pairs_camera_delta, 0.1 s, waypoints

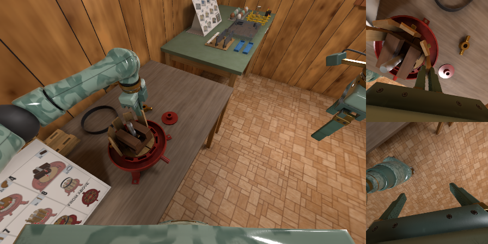R 376 -1 385, -1 60 80, 72 -55 42, 110. L -173 -42 587, -2 60 80, 21 -78 59, 9. Base. Camera 630, 0 -60 -80

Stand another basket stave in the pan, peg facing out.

R: position x=+0 y=+0 z=-1 rotation rx=+0.0 ry=-0.1 rz=-0.2 | L: position x=+0 y=+5 z=+6 rotation rx=+0.3 ry=+0.3 rz=+0.4 grip=-9 | base forward=+0 left=+0 turn_left=+0.0
